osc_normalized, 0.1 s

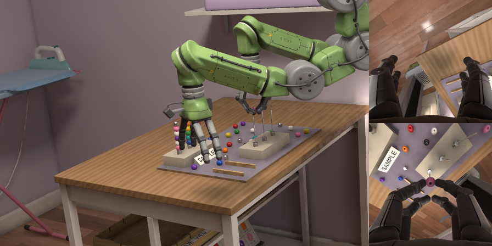R 419 67 168, 1 -1 -100, -76 -65 0, 14, tips 18 -15 146, 18 16 146, -18 9 144, -18 -8 144. L 408 436 157, 0 -1 -100, 84 -54 0, 126, tips 18 74 147, 18 -74 147, -18 -74 147, -18 74 147. Base. Camera -433 1773 676, 53 -80 -27, -85 -52 -11

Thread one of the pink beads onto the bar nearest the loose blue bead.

[0.000, 0.003, 0.002, 0.000, 0.000, 0.000, 0.99, 0.000, 0.000, 0.000, 0.000, 0.000, 0.000, 0.000, 0.000, 0.000, 0.000, 0.000, 0.000, 0.000, 0.000, 0.000, 0.000, 0.000, 0.000, -1.00, 0.000, 0.000, 0.000, 0.000, 0.000, 0.000, 0.000, 0.000, 0.000, 0.000, 0.000, 0.000, 0.000, 0.000, 0.000]
